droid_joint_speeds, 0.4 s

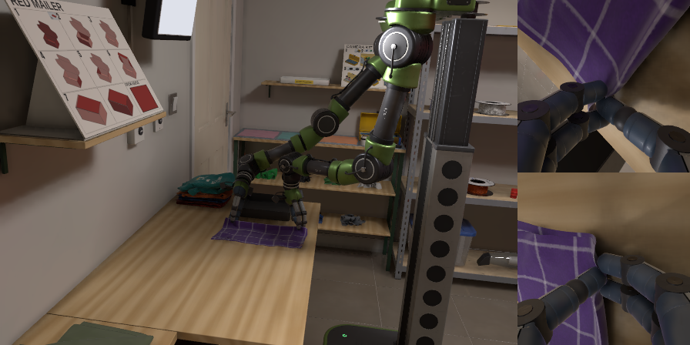R joints -11 32 31 73 -67 60, 617 43 27, 13 43 -89, 8 -90 -42, 0, tips 0 -7 145, 12 4 146, -12 3 146. L joints -35 4 83 7 -83 155, 363 39 26, -35 45 -82, 37 -74 -56, 0, tips 0 3 144, 12 -6 147, -12 0 145. Torso joints 718. Base. Camera 249 1693 678, 16 -95 -27, -98 -18 4

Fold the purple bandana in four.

[0.03, 0.02, -0.08, 0.05, -0.01, -0.12, 1.00, 0.000, 0.000, 0.000, 0.000, 0.000, 0.000, 0.000, 0.000, 0.000, -0.03, 0.03, -0.05, -0.01, 0.02, 0.03, 1.00, 0.000, 0.000, 0.000, 0.000, 0.000, 0.000, 0.000, 0.000, 0.000, 0.000, 0.000, 0.000, 0.000]
